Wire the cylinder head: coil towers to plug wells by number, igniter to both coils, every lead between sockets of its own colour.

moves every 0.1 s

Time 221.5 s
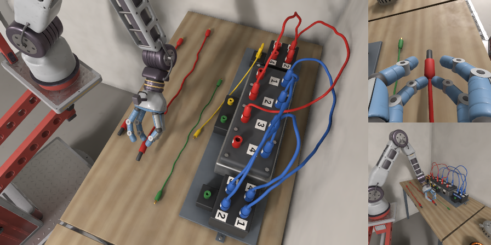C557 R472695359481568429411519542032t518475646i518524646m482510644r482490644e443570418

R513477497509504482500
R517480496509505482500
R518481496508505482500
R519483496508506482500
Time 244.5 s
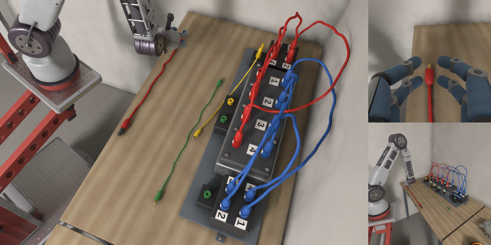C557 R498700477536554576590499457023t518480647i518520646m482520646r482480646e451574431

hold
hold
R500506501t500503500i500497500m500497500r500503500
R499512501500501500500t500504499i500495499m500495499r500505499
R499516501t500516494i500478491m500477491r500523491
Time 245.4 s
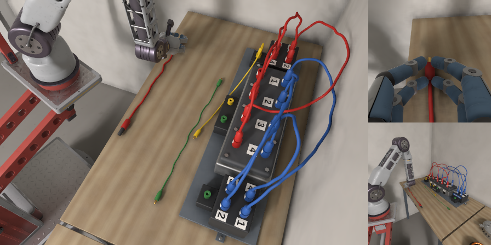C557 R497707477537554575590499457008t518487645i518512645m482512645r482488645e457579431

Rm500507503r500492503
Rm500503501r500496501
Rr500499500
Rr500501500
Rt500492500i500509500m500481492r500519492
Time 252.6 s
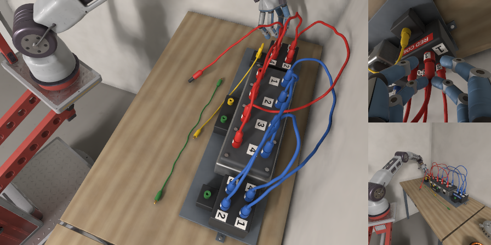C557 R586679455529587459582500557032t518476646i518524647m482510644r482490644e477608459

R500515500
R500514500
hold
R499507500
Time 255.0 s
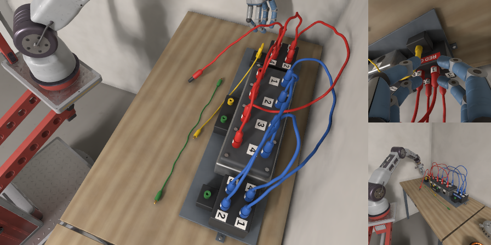C557 R572678462525591467572505569024t518479646i518520647m482520646r482480646e468595459

R457502480505484512500
R458503479505484512500
R459502477505484512500
R460503477504483513500
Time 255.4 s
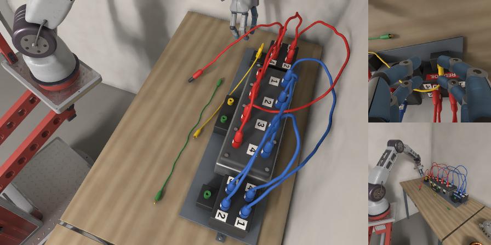C557 R555679454516596478554510584024t518479646i518520647m482520646r482480646e458582451

R460502476504483513500
R460503476504483513500
R461503476504484512500
R462505476504484512500
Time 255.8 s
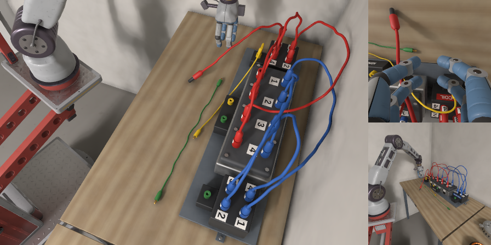C557 R538680446504599487531511594024t518479646i518520647m482520646r482480646e451574444

R462506476504483512500
R463507476505483512500
R463509476504483513500
R466513476504484513500
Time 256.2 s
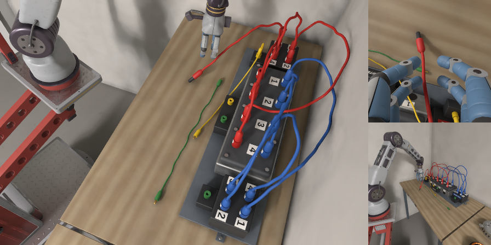C557 R522683437490599493506507600024t518479646i518520647m482520646r482480646e447571439

R470519478504484512500
R479522482504486510500
R491521490502489508500
R499514496501493505500
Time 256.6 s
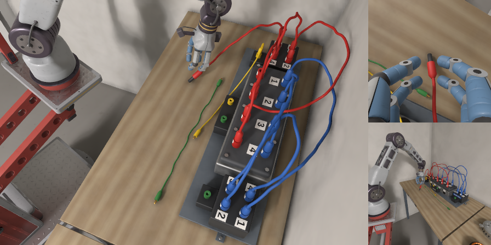C557 R512690430478597496486501599024t518479646i518520647m482520646r482480646e450573435

R501507499
hold
hold
hold
R502504504500497500500t500503500i500497500m500497500r500503500
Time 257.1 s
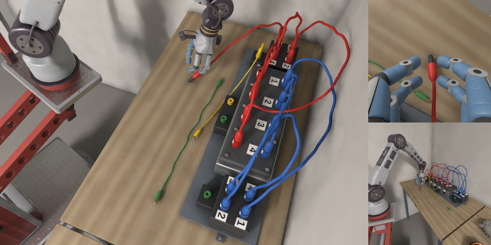C557 R513692430476597495484501599024t518479646i518520647m482520646r482480646e452574435

R504509506500494499500t500503499i500495499m500495499r500505499
R506514506500493499500t500516494i500477490m500478491r500523491
R506515503500495499500t500502500i500498500m500499500r500501500
R505512501t500504499i500493498m500493498r500507498
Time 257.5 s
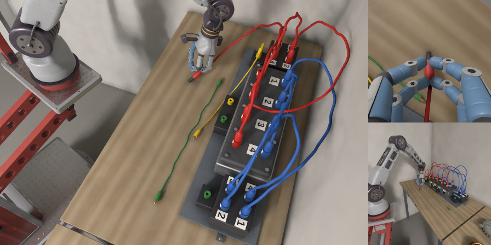C557 R515697432477597494476501597000t518490643i518506642m482508642r482493642e454577436

R503506500t500494503i500510504m500508504r500491504
R502503500i500507503
Rm500506503
R500500500m500503501
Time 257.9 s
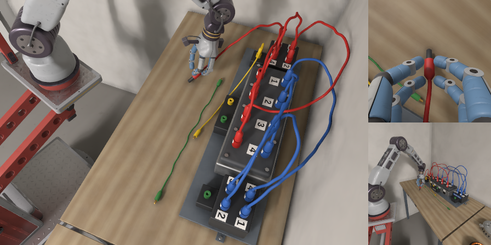C557 R516699432477597493475501597014t518484646i518515646m482515646r482485646e456578436

Ri500501500
hold
Rt500491500i500509500m500480491r500520491
hold
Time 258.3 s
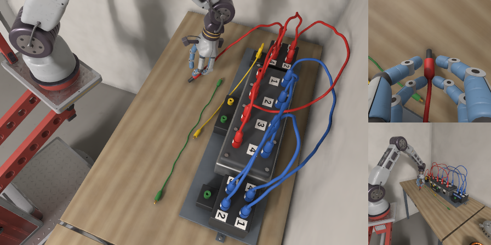C557 R516699432478597493475501597024t518479646i518520647m482510644r482490644e456578436

Ri500507500m500481490r500519490
Rm500481490r500519490
hold
hold
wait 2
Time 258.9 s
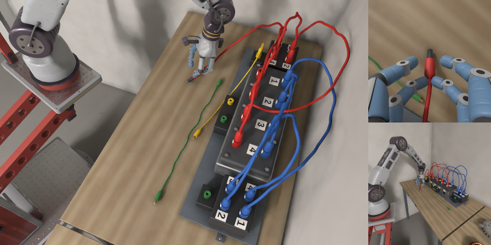C557 R516699432477597493475501597033t518475646i518524647m482510644r482490644e456578436

hold
hold
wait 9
R500497500
R500492500
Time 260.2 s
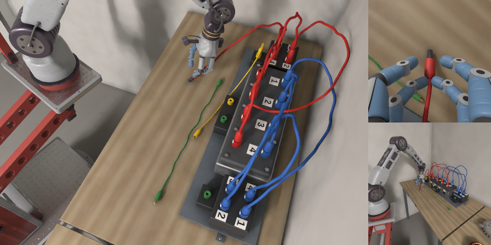C557 R516698432477597493475501597033t518475646i518524647m482510644r482490644e455577436

R499481501500502496500
R499470500499504491500
R505462497499506486500
R515462493499508484500
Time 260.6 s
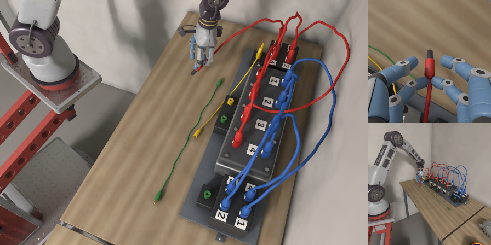C557 R517686431491599493482505598033t518475646i518524647m482510644r482490644e446570436

R524464490499509484500
R529467487499509484500
R532470486500509484500
R533472485500509483500
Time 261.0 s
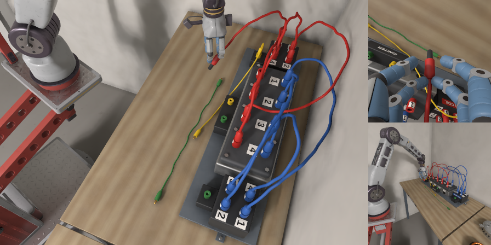C557 R529673425512599491496509600033t518475646i518524647m482510644r482490644e439566435

R535474486501510483500
R536475485501510484500
R539477486502510484500
R540480486502510484500
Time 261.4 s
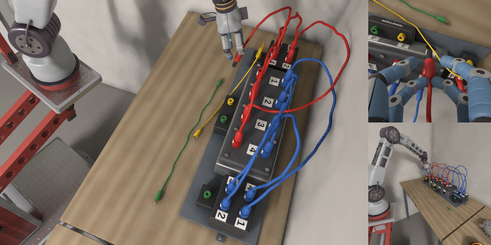C557 R545663419532594489512507599033t518475646i518524647m482510644r482490644e438565433

R541486487503510485500
R540492488503510486500
R532498491502507489500
R521501495502505492500
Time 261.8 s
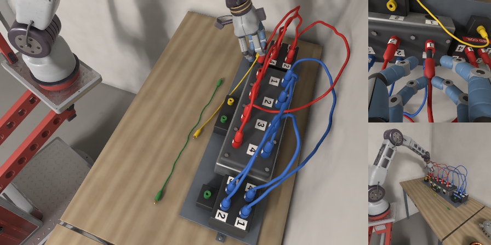C557 R560660414546588487524501597033t518475646i518524647m482510644r482490644e443568431

R510502498
R504501499
hold
hold
hold
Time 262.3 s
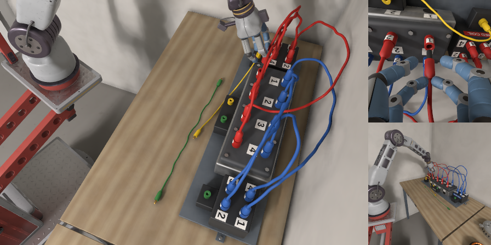C557 R561660413548587487526500597033t518475646i518524647m482510644r482490644e444569431

R500502500499500499500
R500504500
R500506501
R500507500
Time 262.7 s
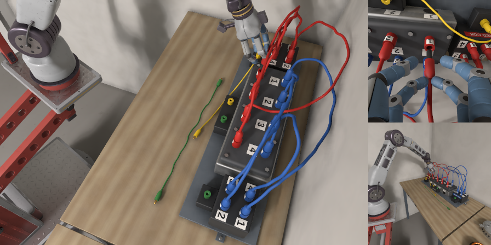C557 R561662413549586487526500597033t518475646i518524647m482510644r482490644e444569431

R500510500
R500511500
R500508500
R500503500
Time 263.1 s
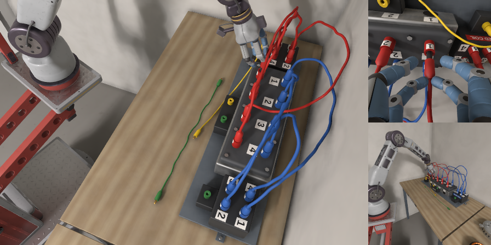C557 R561666413549586487526500597033t518475646i518524647m482510644r482490644e445570431

hold
hold
R500505500
R500510500
R500513500
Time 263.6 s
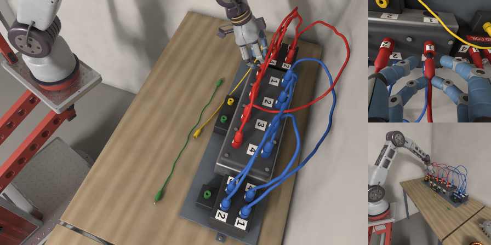C557 R561667413549586486526500597033t518475646i518524647m482510644r482490644e446570431

R500516500
R501517500
R499515500
R499517500
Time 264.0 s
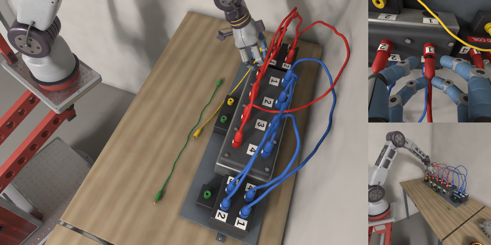C557 R562669413551585486526500597033t518475646i518524647m482510643r482490643e447571431

R499519500
R499522500
R499524500
hold
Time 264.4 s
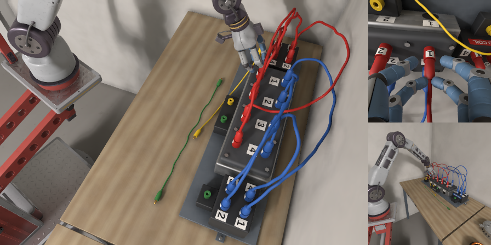C557 R562672414551585486526500597033t518475646i518524647m482510643r482490643e447571431

R500514500
R500509500
R500503500
R500500500
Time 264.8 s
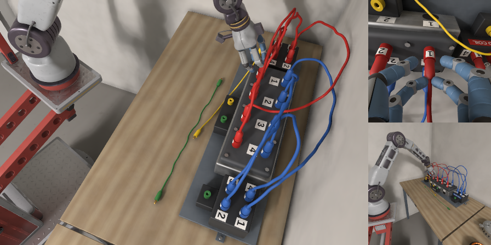C557 R562671414550586486526500597033t518475646i518524647m482510644r482490644e447571431

R500497500
R500497500
hold
hold
Rt500503500i500496500m500506503r500494503
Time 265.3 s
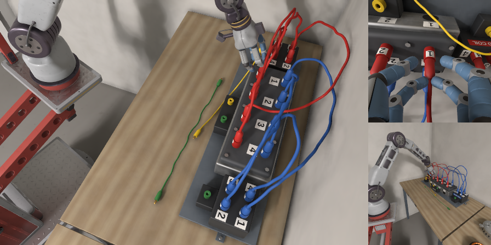C557 R561671414549586487526500597033t518475646i518524647m482510644r482490644e448571431

Rt500504500
R499498500t500504500i500496500
R497500500m500507501r500493501
R493500501
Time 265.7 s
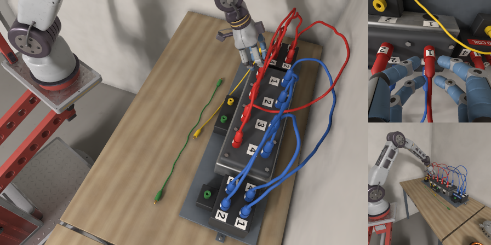C557 R561670414549586487526500597024t518479646i518520647m482516647r482484647e447571431

R488499503m500504500
R481497503499497502500
R472496502498493505500
R468498496497489508500
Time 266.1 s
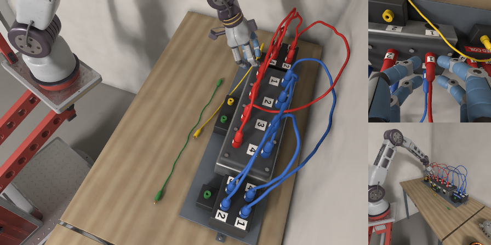C557 R554669415547587487522502598024t518480646i518520647m482520647r482480647e442568431

R469503486496486510500
R473509477495484512500
R475512474495483513500
R476513473495484513500
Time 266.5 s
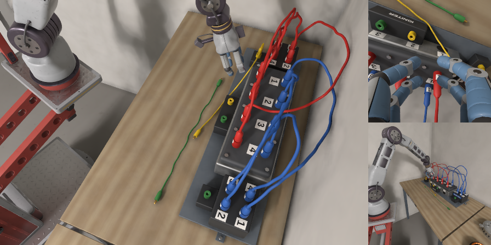C557 R542672408535593491500510600024t518480646i518520647m482520647r482480647e438566428

R477513472495484512500
R478513472495484512500
R479513471495484512500
R480513471495484512500
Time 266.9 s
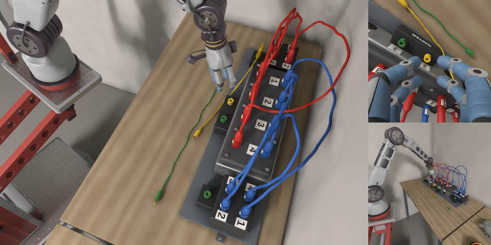C557 R532677397521597492476513596024t518480646i518520647m482520647r482480647e439567423

R480514472495484512500
R481515472495484512500
R481514472495484512500
R482515473495484512500
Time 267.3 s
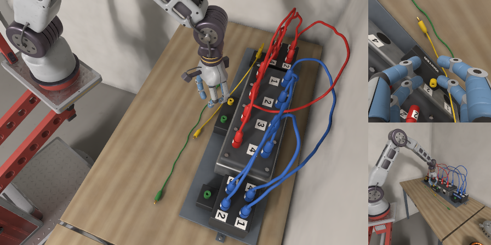C557 R523683386507599489452513587024t518480646i518520647m482520647r482480647e442570418

R482517474495484512500
R482519474494484512500
R483520475494483512500
R485522477495484512500
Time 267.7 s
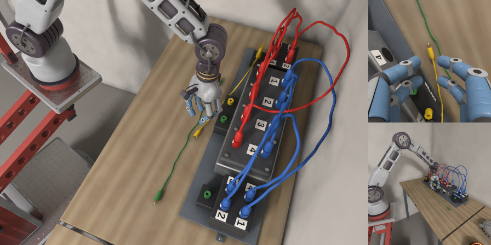C557 R515690375494598483432508573024t518480646i518520647m482520647r482480647e446573414

R488525480495484512500
R491525486495486510500
R496520492496490507500
R499513497498494504500
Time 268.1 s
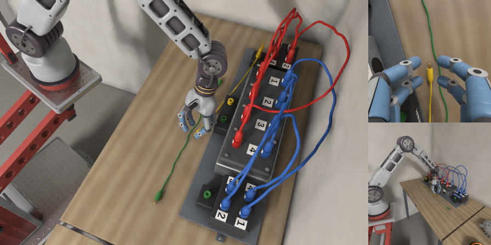C557 R510700369484596475418501558024t518480646i518520647m482520647r482480647e452579411

R500505499499497502500
hold
hold
hold
R500506501t500503500i500498500m500498500r500502500
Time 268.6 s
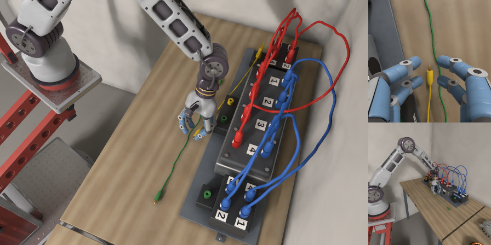C557 R510701369483595474417500556024t518480646i518520647m482520647r482480647e453580411

R500512501t500507498i500489496m500488496r500512496
R500516501500501500500t500500501i500499500m500498500r500502500
R500515500t500502500i500496499m500496499r500504499
R500512500t500498501i500504502m500504502r500496502
